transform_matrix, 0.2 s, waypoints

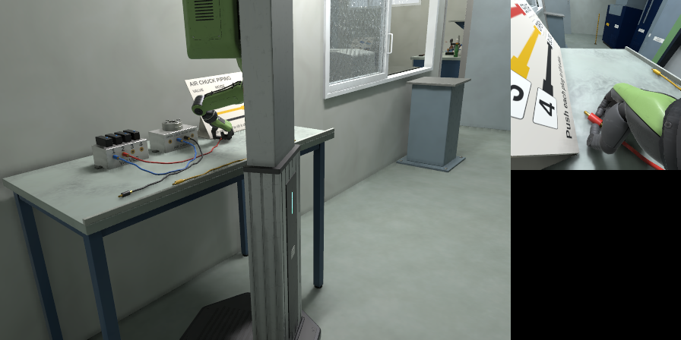R 289 -521 857, 25 -30 -92, -87 -49 -8, 6, tips 17 31 107, 18 60 108, 6 43 74, -10 40 66. Base. Camera -478 1204 1343, 32 -89 -32, -95 -32 -4
matrix: 0.423 -0.870 0.252 0.289 -0.820 -0.486 -0.301 -0.521 0.385 -0.079 -0.920 0.857; gripper: 0.006; thumb: 0.017 0.031 0.107; index: 0.018 0.060 0.108; middle: 0.006 0.043 0.074; ring: -0.010 0.040 0.066
base: 0.000 0.000 0.000

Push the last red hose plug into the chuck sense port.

matrix: 0.423 -0.870 0.253 0.290 -0.820 -0.486 -0.301 -0.522 0.385 -0.080 -0.920 0.856; gripper: 0.000; thumb: 0.018 0.037 0.104; index: 0.019 0.054 0.105; middle: 0.006 0.043 0.071; ring: -0.010 0.040 0.064
base: 0.000 0.000 0.001
